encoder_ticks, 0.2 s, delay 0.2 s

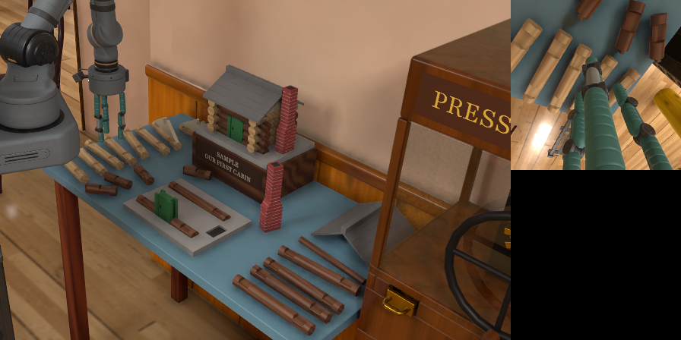R joints -76 46 37 140 0 4 29, 307 277 122, -1 0 -100, 0 -100 0, 48. Torso joints 863. Base. Camera -100 -1391 997, 41 76 -50, 90 -44 7
1178,2568,2469,3646,2044,2089,2379,48,863,0,0,2048

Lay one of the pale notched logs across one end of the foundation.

1177,2570,2466,3650,2054,2085,2370,48,863,8,-24,2172
